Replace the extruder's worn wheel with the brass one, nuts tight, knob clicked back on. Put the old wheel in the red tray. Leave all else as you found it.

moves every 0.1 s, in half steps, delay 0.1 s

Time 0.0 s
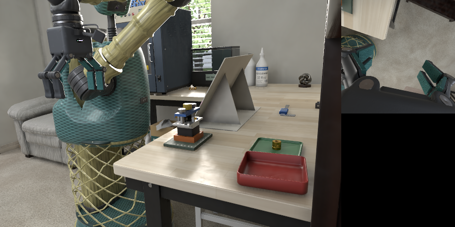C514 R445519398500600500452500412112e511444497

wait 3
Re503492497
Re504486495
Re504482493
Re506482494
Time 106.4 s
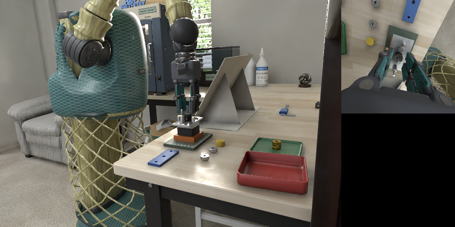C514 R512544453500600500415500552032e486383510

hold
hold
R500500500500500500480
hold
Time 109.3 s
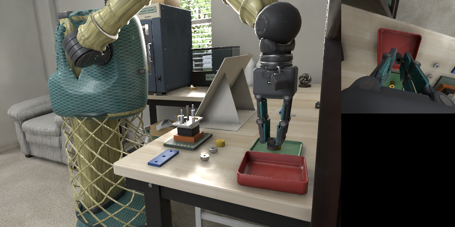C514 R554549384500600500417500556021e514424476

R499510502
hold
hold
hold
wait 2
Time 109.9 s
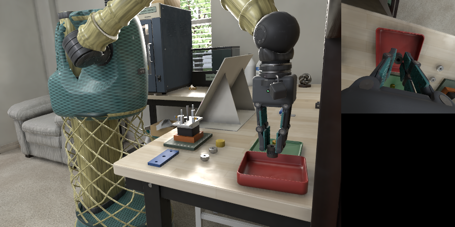C514 R554551385500600500417500556021e514424475

hold
R500514500
R500530500
R500544500
R499544502
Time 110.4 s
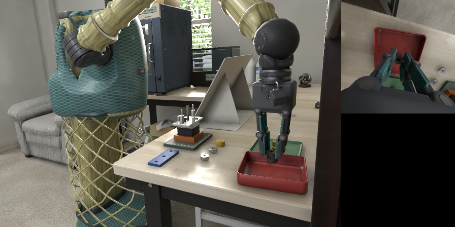C514 R554557384500600500417500556021e515428474

R499534502
R499524502
R500512500
hold
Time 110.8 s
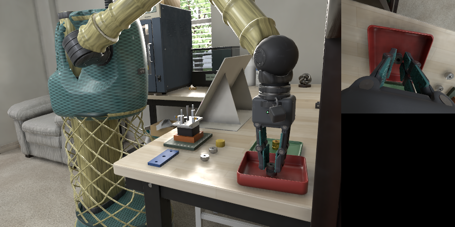C514 R554563385500600500417500556021e516431472

hold
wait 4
R499496502
hold
hold
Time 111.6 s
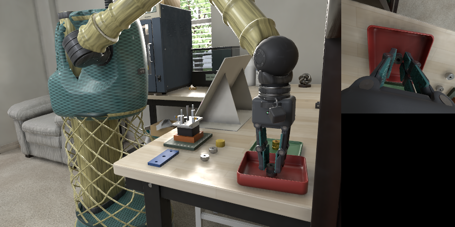C514 R554562385500600500417500556021e516431472

hold
R500500500
R500504500
R500506500
R500508500
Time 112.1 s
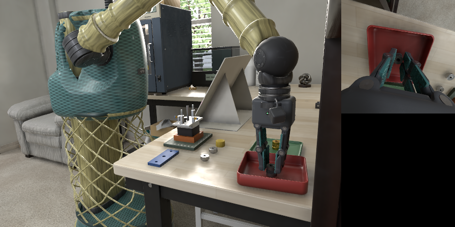C514 R554563385500600500417500556021e516431472

R500498500
hold
hold
hold
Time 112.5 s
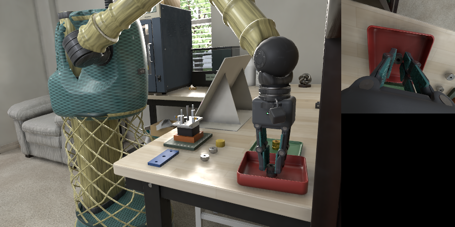C514 R554562385500600500417500556021e516431472

hold
hold
R499500502500500500513
hold
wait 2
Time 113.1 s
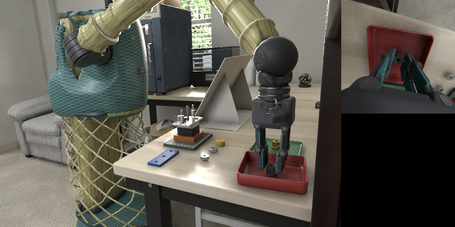C514 R554563385500600500417500556034e516431472

hold
hold
R500482500
R501460503
R505436512
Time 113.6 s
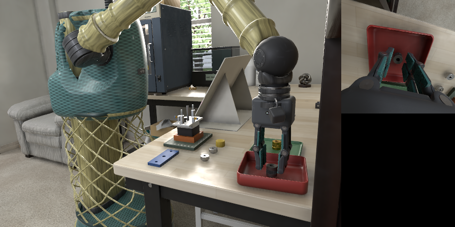C514 R554560385500600500417500556034e516428474

R512424529
R529438562
R544464592
R550488606
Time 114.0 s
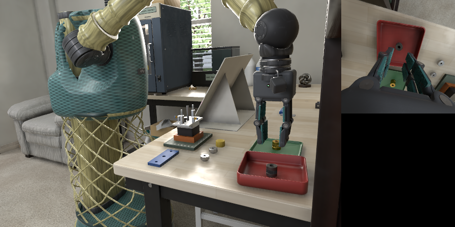C514 R559547394501600500417501556034e516420487

R550498606
R546512601
R543522589
R529532560
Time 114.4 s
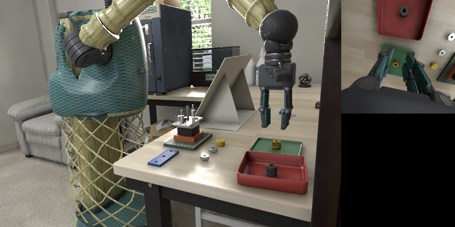C514 R569548417500600500417500556034e520420504

R514536530
R503524509
hold
hold
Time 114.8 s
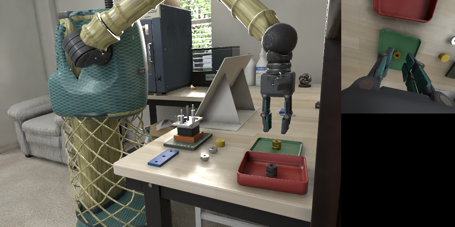C514 R572553423500600500417500556034e522423505

hold
R500500500
Re496496494
hold
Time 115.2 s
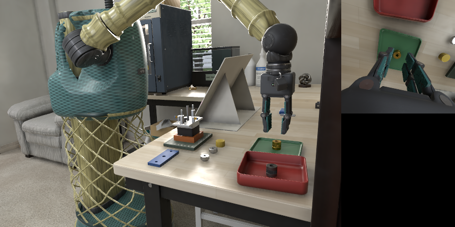C514 R572553423500600500417500556034e522422505

hold
hold
R504520501
R506540502
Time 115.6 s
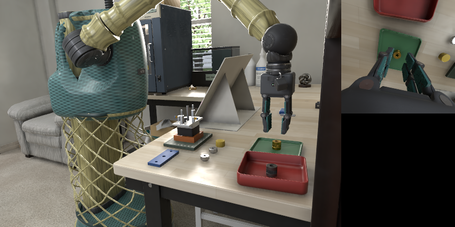C514 R572554423500600500417500556034e522423504

R506544502
R502532501
R499514502
hold
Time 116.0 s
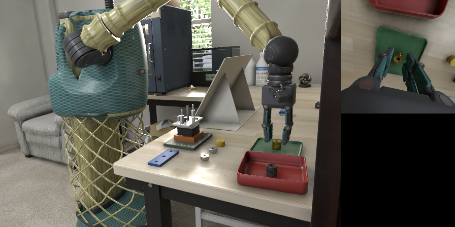C514 R573562423500600500417500556034e524427502

hold
R500500500
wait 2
R500498500500500500478
hold
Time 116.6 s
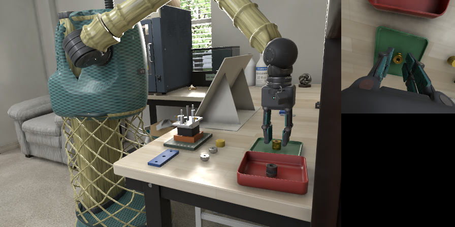C514 R573562423500600500417500556029e524427502

hold
hold
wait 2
R500484500
R500464500
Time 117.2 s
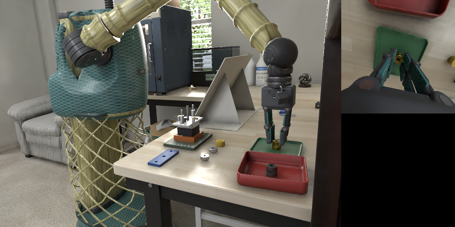C514 R573562423500600500417500556021e524427503

R497434501
R494412504500498500500e472448521
R487394508e453424508
R475392513e444418510
